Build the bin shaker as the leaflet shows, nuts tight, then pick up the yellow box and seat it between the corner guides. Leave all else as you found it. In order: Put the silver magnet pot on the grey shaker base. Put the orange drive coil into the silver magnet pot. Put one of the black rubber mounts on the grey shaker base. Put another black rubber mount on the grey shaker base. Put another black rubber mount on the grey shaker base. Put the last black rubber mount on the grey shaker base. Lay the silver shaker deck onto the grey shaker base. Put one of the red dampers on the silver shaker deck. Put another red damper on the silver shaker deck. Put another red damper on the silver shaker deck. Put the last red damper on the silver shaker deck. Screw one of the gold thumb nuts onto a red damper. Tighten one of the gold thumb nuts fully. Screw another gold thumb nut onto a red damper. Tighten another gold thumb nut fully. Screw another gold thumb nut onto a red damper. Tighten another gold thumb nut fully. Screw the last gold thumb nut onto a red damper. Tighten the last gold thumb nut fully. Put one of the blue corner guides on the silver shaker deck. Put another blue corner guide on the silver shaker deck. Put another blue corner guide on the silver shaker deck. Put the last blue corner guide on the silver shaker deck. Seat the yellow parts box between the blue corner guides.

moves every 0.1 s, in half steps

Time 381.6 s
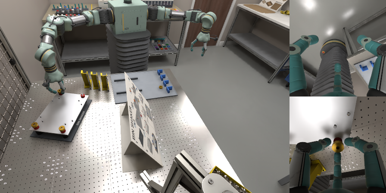C544 R377667432500600500416501555035t500474647i522513646m478512646e367595502 L614644540501600500520500402093t500555646i547473647m453473647e611601609

R499496504500356500500t500504500i497498500m503499500
R499498504500356500500t500505500i491495500m508496500
R500496502500364500500t500508500i490495500m510495500
R500496502500402500500t500505500i496498500m504498500
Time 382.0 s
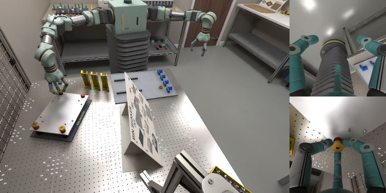C544 R377667433500600500403500476026t500479647i518511647m482510647e367595502 L614644540501600500520500402093t500555646i547473647m453473647e611601609

R500496502500446500500t500504498i494496497m505497497
Rt500513493i483488489m518491489
R501498504500502500500t500518491i477484485m524488485
R501496504500542500500t500518491
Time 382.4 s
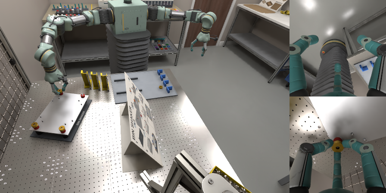C544 R377667432500600500416500446022t500481646i516511646m483508646e367595501 L614644540501600500520500402093t500555646i547473647m453473647e611601609

R501496504500584500500i479485486
R500496502500616500500m522489487e506498499
R500496502500630500500i477487486m521487487
R500496502498634500500
